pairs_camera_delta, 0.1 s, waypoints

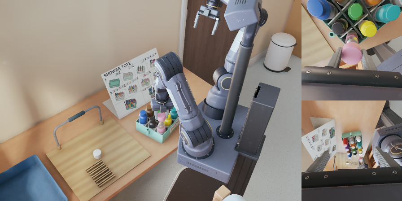R 306 -408 1763, -24 87 43, 77 44 -46, 110. L 58 87 1669, 1 72 70, 98 -13 12, 45. Base. Camera 1412, 0 -72 -70

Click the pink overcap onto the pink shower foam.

R: position x=+1 y=+0 z=+0 | L: position x=+0 y=+29 z=+28 rotation rx=-0.3 ry=-0.3 rz=-0.2 grip=-11 | base forward=+0 left=+0 turn_left=+0.0
